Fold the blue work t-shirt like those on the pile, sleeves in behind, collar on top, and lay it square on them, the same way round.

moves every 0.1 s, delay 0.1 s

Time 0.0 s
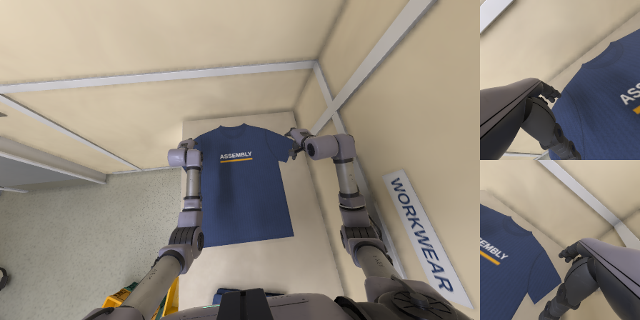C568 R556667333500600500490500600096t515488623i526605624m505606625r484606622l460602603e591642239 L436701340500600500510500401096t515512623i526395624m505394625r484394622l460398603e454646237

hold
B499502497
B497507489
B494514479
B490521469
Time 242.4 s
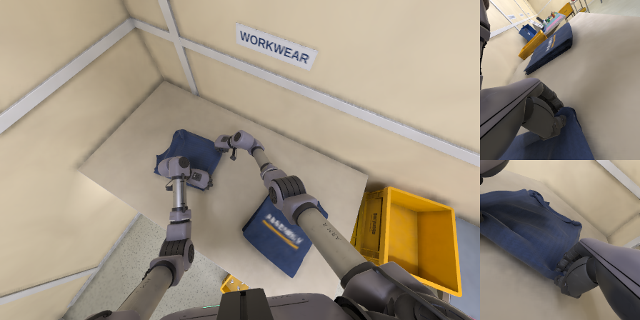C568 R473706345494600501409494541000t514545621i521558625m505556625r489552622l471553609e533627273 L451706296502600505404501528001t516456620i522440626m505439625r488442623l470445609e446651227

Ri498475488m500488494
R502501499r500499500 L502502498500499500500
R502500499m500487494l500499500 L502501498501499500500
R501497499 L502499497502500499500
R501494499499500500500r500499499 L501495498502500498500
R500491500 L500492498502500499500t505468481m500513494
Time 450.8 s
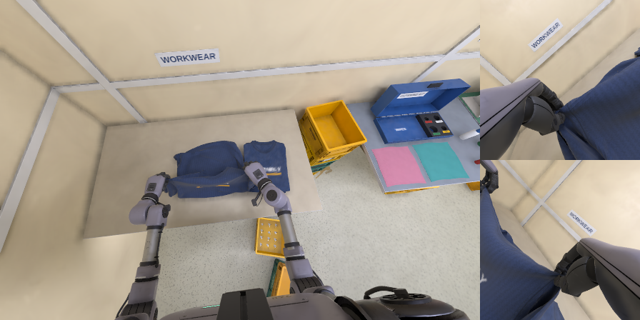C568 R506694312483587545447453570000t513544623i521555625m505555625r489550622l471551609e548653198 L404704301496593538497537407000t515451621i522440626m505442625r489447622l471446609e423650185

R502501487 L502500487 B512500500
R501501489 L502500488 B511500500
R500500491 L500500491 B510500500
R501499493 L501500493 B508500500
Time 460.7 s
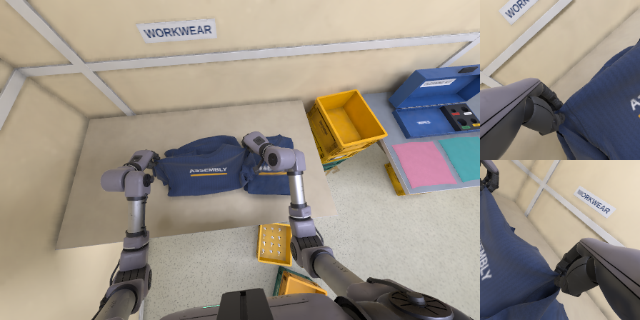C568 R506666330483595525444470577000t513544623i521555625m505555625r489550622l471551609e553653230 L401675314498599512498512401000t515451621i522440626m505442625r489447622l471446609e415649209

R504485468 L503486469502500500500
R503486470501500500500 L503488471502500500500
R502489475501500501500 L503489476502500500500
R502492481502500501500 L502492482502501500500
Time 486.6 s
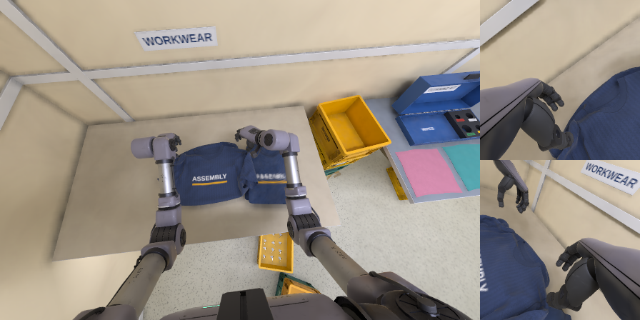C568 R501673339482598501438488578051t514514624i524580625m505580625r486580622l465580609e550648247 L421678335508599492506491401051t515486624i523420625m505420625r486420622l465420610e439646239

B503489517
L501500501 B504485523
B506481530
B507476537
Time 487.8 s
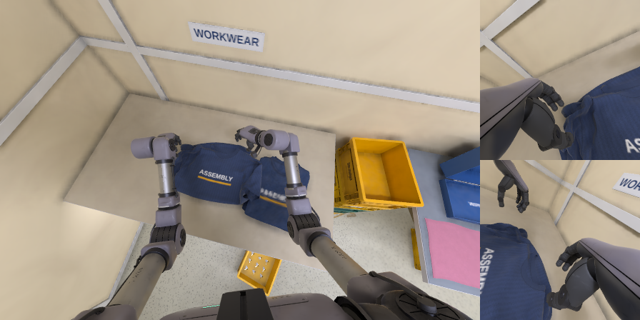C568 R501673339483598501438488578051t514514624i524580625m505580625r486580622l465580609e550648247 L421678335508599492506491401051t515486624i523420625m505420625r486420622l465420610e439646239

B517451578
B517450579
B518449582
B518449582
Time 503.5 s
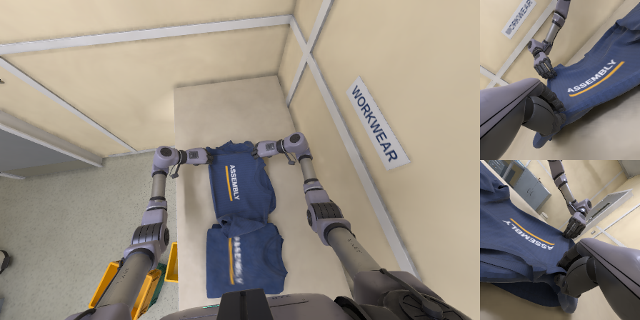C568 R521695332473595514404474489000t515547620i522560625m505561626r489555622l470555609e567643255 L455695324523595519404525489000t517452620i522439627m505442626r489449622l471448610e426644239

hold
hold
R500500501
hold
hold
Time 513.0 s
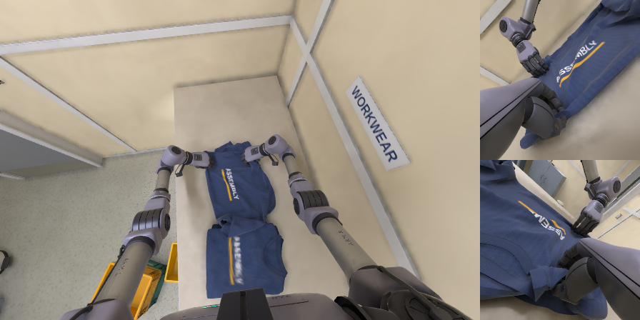C568 R512715331496600505401496489019t515530624i522561624m505565624r488565622l468565610e555638265 L450715324504600505401504489001t516456620i522441624m505439624r488441622l469440609e427638250

R497504498t503529489i499491497m500494498r500496500l501497500 L502503499501500499500t503476487i499517493m500508497r500502500
R497504498499500501500t505542479i499484493m500490496 L502504499501500498500t504473484i498519492m500509497l500501500
R498503498499500502500t505533481i499485494m500491497l500498500 L502504499t504472483i498521491m500509496l500501500
R499503498500500502500i499485493m500491497r500498500l500498500 L503503499500500499500t504471483m500509496r500502499l500502500
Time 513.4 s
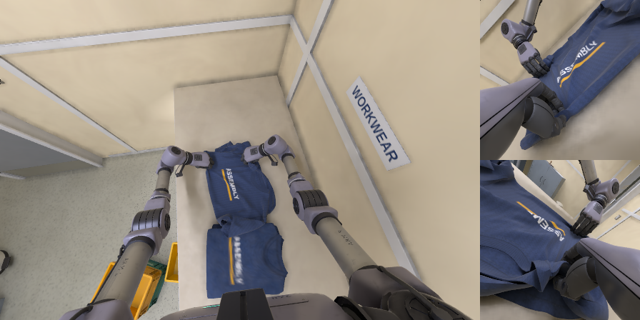C568 R511715331493600504401494489002t515543621i521558623m505561623r488561622l469562610e555637265 L450715324506600506401507489000t517455620i522441624m505441624r488442622l469441609e427638251

R498502497t505532481i499484493r500498500l500498500 L503503498500500498500i498522491m500509496
R498502497500500501500i499483493m500490497r500497500l500498500 L503504498500500498500t504471482i498523490m500510496r500502500l500502500
R498503498499500502500t506532480l500498500 L502504498500500498500t504471482r500502500
R500502498499500502500t506533480i498481492m500489496 Lt504470482i498524490m500510496l500502500
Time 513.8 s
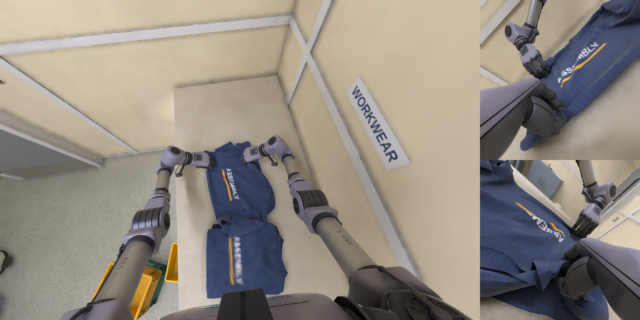C568 R510715331491600505401492488001t515544621i522559623m505561624r488559622l469560610e554638265 L451715324508599506401509489000t517455620i522440625m505441624r488444622l470443609e427637251

R500502498r500498500l500498500 Lm500510496
Lt504469481i498524489m500511495r500501500
Ri498480492m500489496 L502504498i498525489r500502500l500501500
Rt506534479r500498499 Lm500511495l500501500
hold
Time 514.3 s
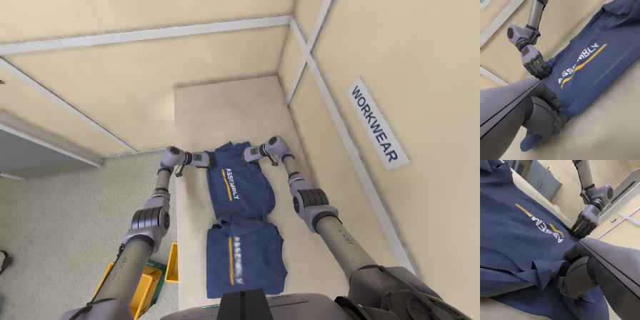C568 R510715331489599504401490489001t515544622i522559624m505560624r488557622l470558610e555637266 L451715325509599506401510489000t517455621i521441625m505442624r489446622l470446609e427637251

Ri498479491m500489495l500499500 Lt505468480i498525488m500511495r500501500l500501500
Rm500488495r500498500
Lr500501500
Lm500512495
Rt506535478
Rt506534479i498480491 Lt505467480i498526488
R500500499498500500500t505532482i498481492m500489496 L502502498r500501500l500501500
R501497500495500499500t505531483i499482493m500490496 L502501498
R503496500t504524488i499485495m500492497r500500499 L501500499m500512494r500502499
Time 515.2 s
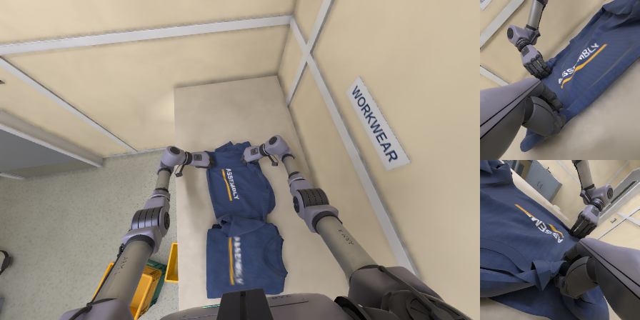C568 R510715331489599503401489489001t515544622i522559624m505560625r488556622l470557610e555636266 L451714324509599506401510489000t517455621i522441626m505443625r489447622l471446609e427637251

R503497500498500499500t501507497i499493498m500496499r500502499l499503500 L501500499t505467479i498527487
R503499499499500499500t500491501i500501500m500501500r499505500l499505500
R502498501500500499500t500491502i500500501m500499500r500502500l499503500 Lr500501500
R503498501t500488502i500504501m500503500r500504500l499505500
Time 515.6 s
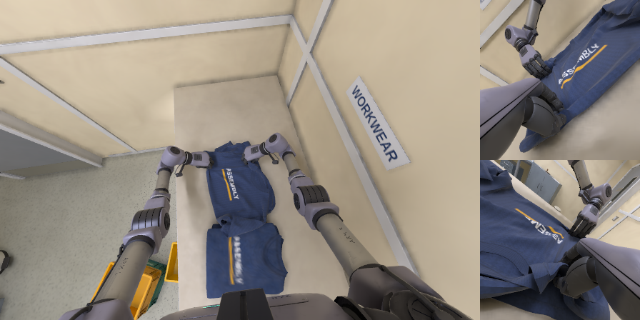C568 R511713331491600499401490489003t515541623i521559625m505560625r488559622l469559610e555635268 L451714324509599506401510489000t517454621i522440626m505443625r489448621l471447609e427637251

R503499500500500499500t500494501i500502500m500502500r500502500l500502500
R503500501t500494500i500505499m500505500r500505500l499505500 Lm500513494
R502500500500500499500t500499500i500501500m500501500r500501500l500501500
R502499501t500497500i500504500m500504500r500504500l499504500 L500500500
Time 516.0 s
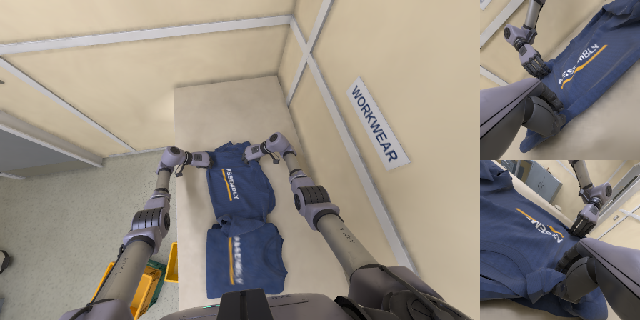C568 R512713331492600499401492489018t515530624i522563625m505563625r488564622l468565610e555635268 L451714324509599506401510489000t517454621i522440626m505443625r489449622l471447609e427637251

R503500500500500499500m500502500r500502500l500502500 Ll500501500
R503500501t500495500i501505500m500505500r500505500l499505500
R503500500t500499500i500501500m500501500r500501500l500501500
R503500501t500496500i500504500m500504500r500504500l499504500
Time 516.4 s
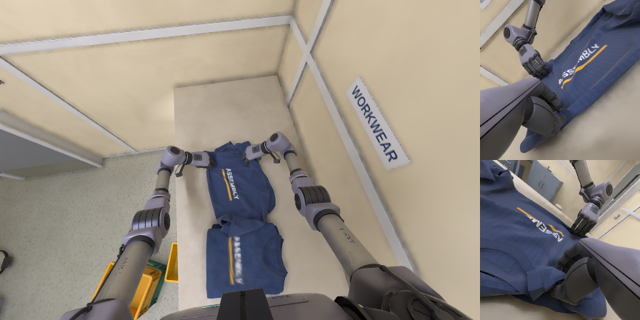C568 R513713331493600499401493489024t515527624i522566625m505566625r487566622l468568610e556635268 L451714324509599506401510489000t517454621i522440626m505443625r489449622l471448609e427637251

R504500501t500499500i500502500m500502500r500502500l500501500
R504500501t500495500i500505500m500505500r500505500l499504500
R504501501500500499500t500498500i500501500m500501500r500501500l500501500
R504501501t500495500i500504500m500504500r500504500l499504500 Li498528487
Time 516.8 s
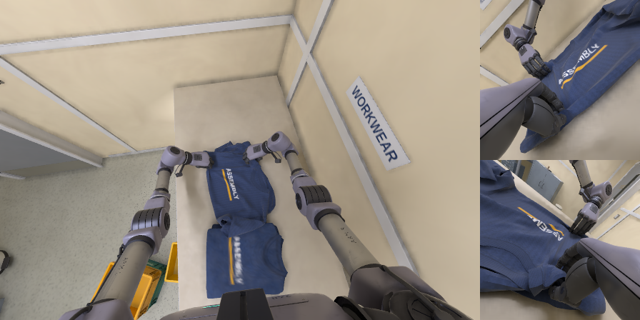C568 R515713332493600499401493489033t515523624i523571625m505571625r487571622l467571610e557635268 L451714324509599506401510489000t517454621i522440626m505443625r489449622l471448609e427637251

R503500500t500498500i500501500m500501500r500501500l500502500
R502500500t500496500i500504500m500504500r500505500l499505500
R501501500t500493500i501507500m500507500r499507500l499507500 Lt505466479
Rt500490500i501510500m500510500r499510500l498508500
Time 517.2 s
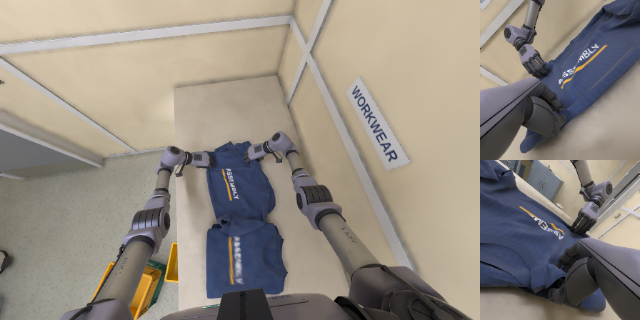C568 R516713332494600499401494489038t515520624i523573625m505573625r487574622l466574610e557635268 L451714324509599506401510489000t517454621i522441626m505443625r489449622l471448609e427637251

Rm500507500l499506500 Lr500501500
R500502500t500496500 Lt505466478
R500504500i500501500r500501500 Lm500514493
R500506500
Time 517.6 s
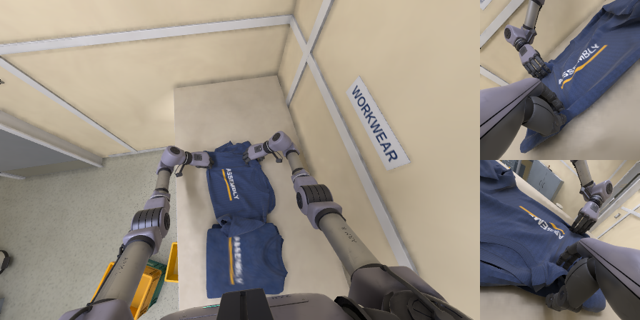C568 R516714332494600499401494489057t515511624i524583625m505583625r486583622l464583610e557634269 L451714324509599506401510489000t517454621i522440626m505443626r489449622l471448609e427637251

R500506499
R500504500
Rt499502500i500498500m500499500r500499500
Rt499506500i500497500r500495500l501497499
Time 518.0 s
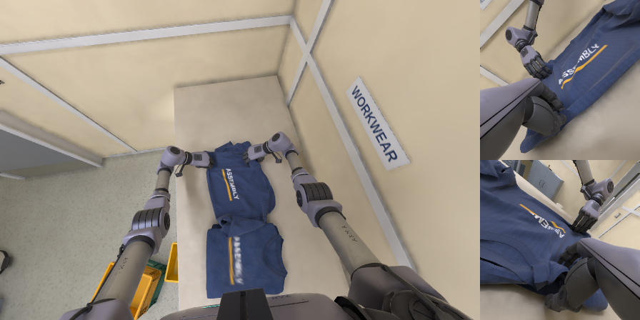C568 R516715332494600499401494489057t516510624i524583625m505583625r486583622l464583610e556633270 L451714324509599506401510489000t517454621i522440626m505443625r489449622l471448609e427637251

R500503498500500501500t500518498i499491499m500496499r501494500l501494499
Rt501534493i499483498m500491499
R499503498500500502500t503547484i498477495m500486497r500496500l501497500
R499502498t503535486i498479495m500485497r501494500l501495500
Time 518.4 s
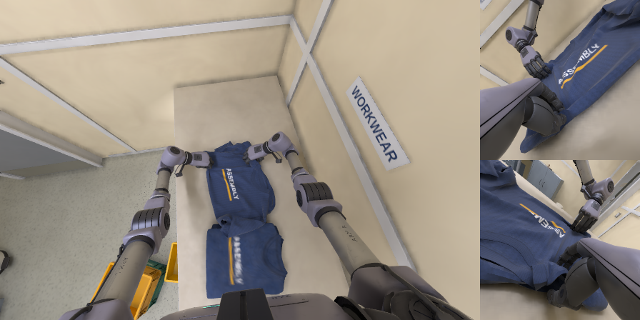C568 R516715332493600499401493489025t516534621i523571624m505577624r487577622l466577609e556633270 L451714324509599506401510489000t517454621i522440626m505443625r489449622l471448609e427637251

R501502499500500501500t502515494m500489498r501493500l501494500
R499502499t500501501i499493499m500495500r500496500l501496500
R499501499t499487506i500500501m500499501
R499501498500500501500t498475508i501506502m500503502r500500499l500501500
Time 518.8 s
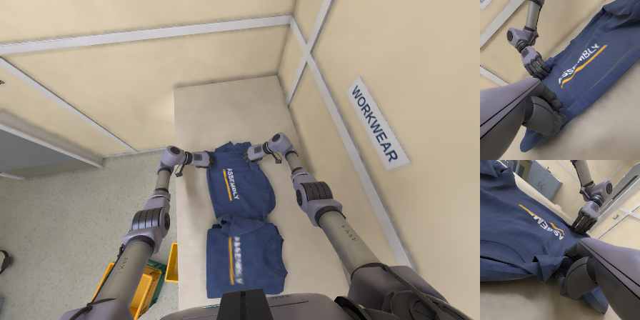C568 R515715332492600499401492489003t517549616i522564623m505569623r487572622l467572609e556633271 L451714324509599506401510489000t517454621i522440626m505443625r489449622l471448609e427637251

R498502498t498478507i500506502m500501502r500498500l500498500
R497502498t499485503i501507502m500501502l500499500
R496502498t499494501i500503501r500499500
R496503497499499501500t499498501r500497500l501497500
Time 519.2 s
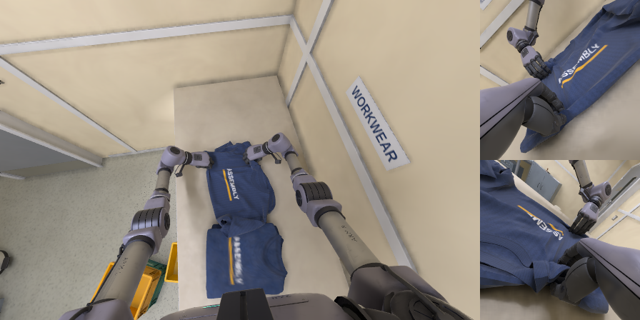C568 R514715332490600499401490489025t516529623i522568625m505569625r487570622l467571609e556633270 L451714324509599506401510489000t517454621i522440626m505443625r489449622l471448609e427637251

R496503497t500507499i500496499m500499499r501494500l501494500
R497503497500500501500t501518496i499491498m500496499
R497504497t502528490i499487496m500494498
Rt502520493i499490498r500498500l500498500
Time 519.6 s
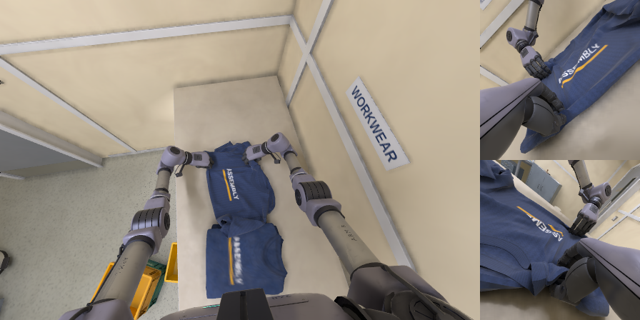C568 R513715331489599499401489489012t516538622i522563624m505565624r488564622l468566609e555633271 L451714324509599506401510489000t517454621i522440626m505443625r489449622l471448609e427637251

Rt500505499i500496500m500498500r500498500l501497500
Rt500499501i500499500m500499500r500497500
Rt500497502i500499500m500499501r500496500l501497500
Rt499496502i500500501 L500501499
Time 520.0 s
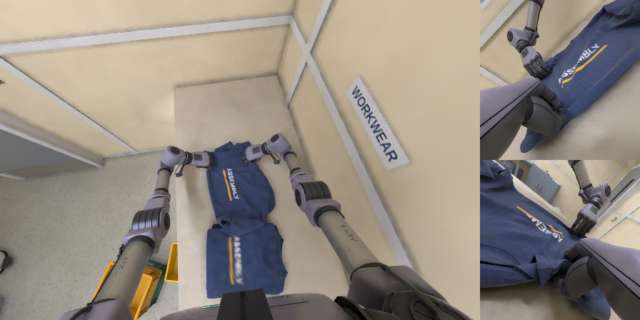C568 R512715331489599499401489489005t516542621i522561624m505564624r488563622l469563609e555633271 L451714324509599506401510489000t517454621i522440626m505443625r489449622l471448609e427637251

Rt499495502i500501501 L501501498
Rr500498499l500499500
Rt500497501r500498499l500498500
Rt500498501
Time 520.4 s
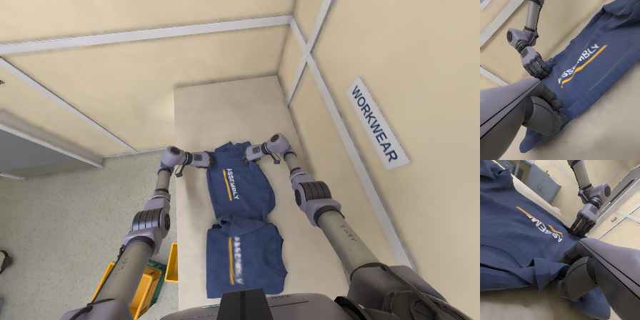C568 R512715331489599499401489489010t515537623i522561624m505564625r488560622l469561609e555633271 L452714324509599506401510489000t517454621i522440626m505443625r489449622l471448609e427638250

Rt500497501i500502501
Rr500499500l500501500
R499503498500500500500t500495501i500503501m500500501r500501500l499503500
R498503498500500501500i500502501m500499501r500502500
R498503497i500501501r500503500l499503500
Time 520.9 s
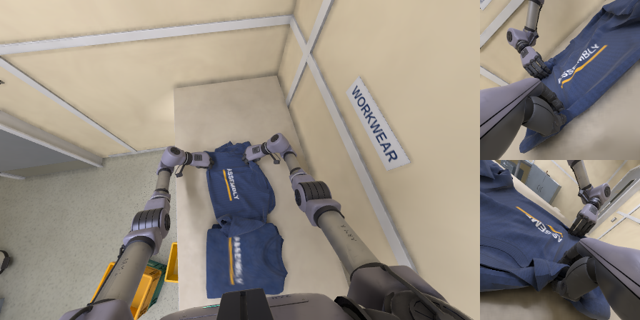C568 R512715331488599499401488489012t516535623i522561625m505562625r488561622l469562609e555633271 L452714324509599506401510489000t517454621i522440626m505443625r489449622l471448609e427638250

R497503497499500501500t499499501i500499501m500499501r500499500l500499500
R497503497499500502500t500503500i500499500m500499500r500497500l501497500
R497504497500500502500t502520493i499491496m500495498r501494500l501495500
R497504497500500502500t504536483i499482492m500490496l501495500 L499501499
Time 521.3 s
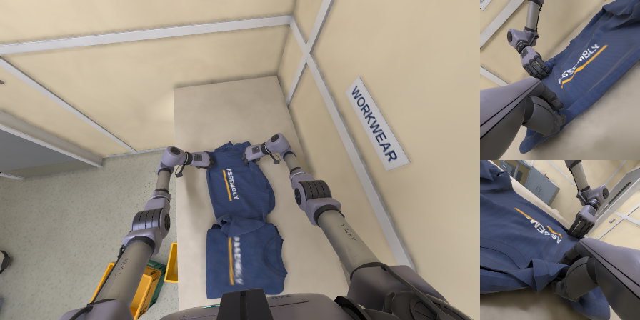C568 R511715331486599499402486489006t516537623i521558624m505560625r488558622l469559609e555632272 L452714324509599506401510489000t517454621i522440626m505443625r489449622l471448609e427638250

R496503497499500502500t505539477i498480490m500489495
R499503498499500502500
Ri498480491m500491496r500498500l500499500
R499502497500500501500m500490496r500497500
